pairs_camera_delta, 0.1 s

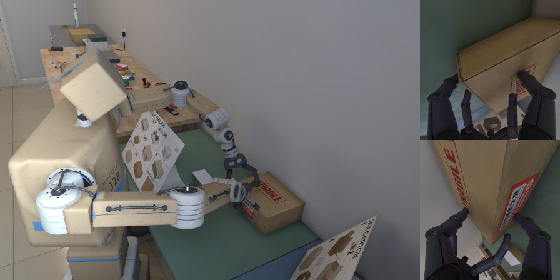R 153 218 1229, 36 22 91, -63 77 6, 86, tips 0 -51 146, 0 51 146. L 141 191 1274, 36 90 25, 92 -39 4, 104, tips 0 61 146, 0 -59 146. Base. Camera 1684, 5 -87 -50

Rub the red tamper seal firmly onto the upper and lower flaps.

R: position x=-1 y=-9 z=+10 rotation rx=+1.4 ry=+0.9 rz=-0.8 grip=-15 thumb thumb_x=+0 thumb_y=+0 thumb_z=+0 index index_x=+0 index_y=-23 index_z=-1 | L: position x=-8 y=+13 z=+6 rotation rx=-0.4 ry=-1.1 rz=+3.3 grip=-15 thumb thumb_x=+0 thumb_y=-29 thumb_z=+1 index index_x=+0 index_y=+0 index_z=+0 | base forward=+0 left=+0 turn_left=+0.0
